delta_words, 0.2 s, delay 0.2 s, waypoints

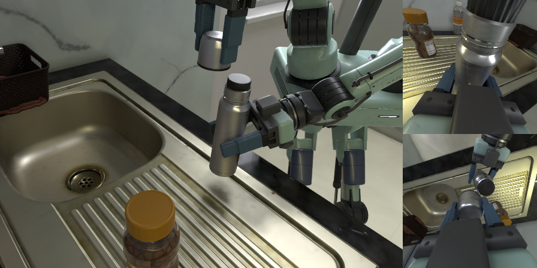R 36 185 488, -2 100 -2, 63 0 -78, 53. L 62 345 460, -92 30 -24, -25 0 97, 59. Camera 1235, 4 59 80, 100 -7 0

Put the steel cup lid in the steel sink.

R left 65 down 25 away 31 tipnear 1 cw 21 close 10 L right 0 tipaway 0 close 9
